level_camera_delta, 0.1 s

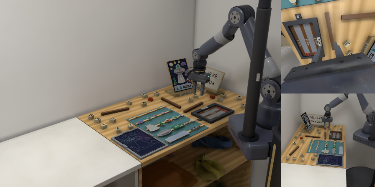R 316 744 1752, 1 100 0, -75 1 66, 37. Base. Camera 844, -1 39 92, 100 1 0

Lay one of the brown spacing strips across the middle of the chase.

R483526498500508501500
